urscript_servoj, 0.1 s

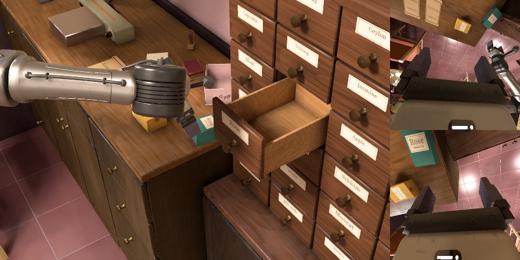R joints 86 52 -118 108 -122 59 -94, 508 -299 165, 28 -8 -96, -30 -95 -1, 94. L joints 109 8 -96 59 108 -97 51, 621 24 517, 0 0 -100, 0 -100 0, 94. Torso joints 524. Base. Camera -182 -1203 1079, 48 60 -64, 75 -66 -6
servoj([1.5044, 0.9149, -2.0519, 1.8820, -2.1224, 1.0242, -1.6371]) # right
rq_move(0) # right
servoj([1.9075, 0.1409, -1.6836, 1.0324, 1.8899, -1.6882, 0.8917]) # left
rq_move(0) # left
set_torso([0.524])
set_base([0.000, 0.000, 0.0000])

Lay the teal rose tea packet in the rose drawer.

servoj([1.4527, 0.7752, -2.0246, 1.6947, -1.9887, 0.9965, -1.7027]) # right
